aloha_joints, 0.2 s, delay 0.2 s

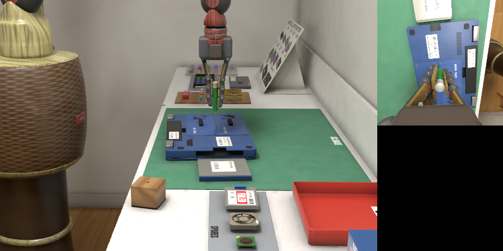R joints 1 25 33 84 0 38 77, 629 -7 136, 0 0 -100, -98 -21 0, 13. Torso joints 299. Base. Camera 939 -1522 511, -24 93 -28, 97 25 -1
[0.014, 0.433, 0.569, 1.474, 0.000, 0.660, 1.343, 0.10, 0.299, 0.000, 0.000, 0.000]

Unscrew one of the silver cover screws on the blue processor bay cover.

[0.013, 0.444, 0.572, 1.468, 0.001, 0.656, 1.859, 0.00, 0.299, 0.000, 0.000, 0.000]
